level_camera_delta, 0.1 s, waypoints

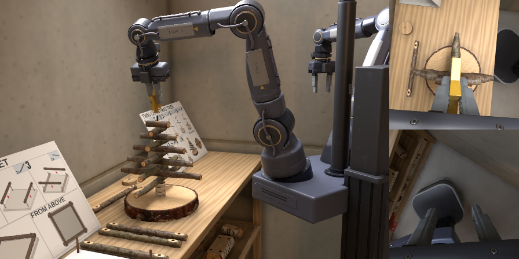R 540 194 1742, 0 100 0, 97 0 22, 50. L -129 163 1307, 12 94 32, 94 0 -35, 12. Base. Camera 535, 0 20 98, 100 2 0

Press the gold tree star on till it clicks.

R500500500500500500500 L502517500500498500489 B500500499
